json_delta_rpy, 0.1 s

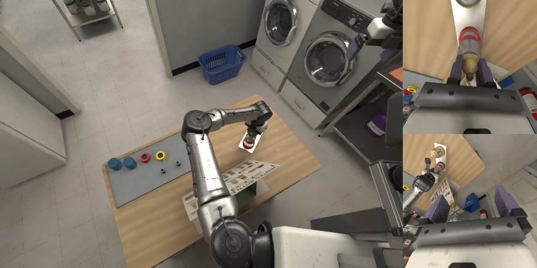R 622 -163 583, 0 0 -100, 0 -100 0, 94. L 560 113 152, 0 0 -100, -59 -81 0, 29. Base. Camera 47 287 1002, 48 10 -87, 13 -99 -4

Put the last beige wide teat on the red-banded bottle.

{"left": {"grip": 0.51}}
